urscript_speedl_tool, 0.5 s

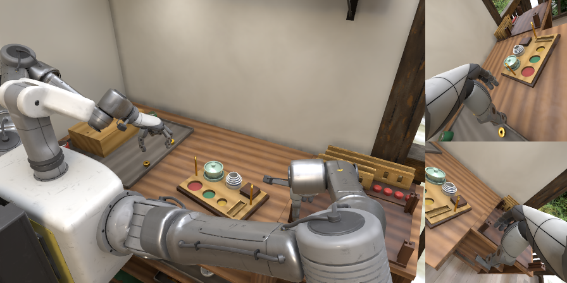R 229 690 667, 0 100 0, 41 0 91, 70, tips 12 8 134, 25 94 136, 6 94 135, -11 94 131. L -221 709 997, 1 100 6, -94 3 -35, 70, tips 11 -7 134, 25 -94 136, 6 -94 135, -11 -44 71. Base. Camera 866, -1 57 82, 100 2 0

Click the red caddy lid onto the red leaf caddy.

speedl(in_tool([0.001, 0.000, 0.000, 0.00, 0.00, 0.00]), a=5) # right
rq_move(83) # right
set_thumb([0.000, 0.000, 0.000]) # right
set_index([0.000, 0.000, 0.000]) # right
set_middle([0.000, 0.000, 0.000]) # right
set_ring([0.000, 0.000, 0.000]) # right
speedl(in_tool([-0.147, 0.190, 0.024, 0.01, 0.04, 0.34]), a=5) # left
rq_move(83) # left
set_thumb([0.000, 0.000, 0.000]) # left
set_index([0.000, 0.000, 0.000]) # left
set_middle([0.000, 0.000, 0.000]) # left
set_ring([0.000, 0.000, 0.000]) # left
set_base([0.000, 0.000, 0.000])
